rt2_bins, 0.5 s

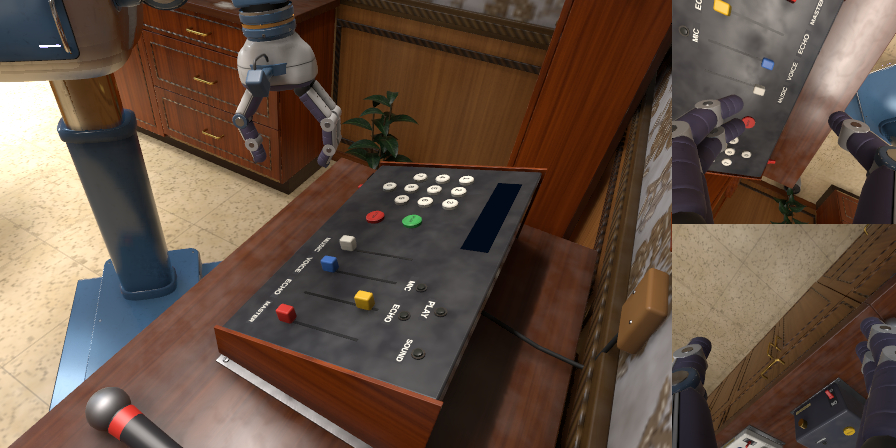R 659 -226 1114, 0 0 -100, 0 100 0, 126, tips 0 -75 146, 12 74 147, -12 74 147. L 507 382 1126, 11 15 -98, -43 -88 -18, 75, tips 0 49 146, 12 -43 147, -12 -43 147. Camera 1017 295 1444, -73 22 -65, 24 97 5

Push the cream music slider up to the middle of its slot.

0 128 128 128 128 128 128 0 128 128 128 128 128 128 128 128 128 129 173 66 148 122 76 148 128 117 126 128 135 127 128 135 127
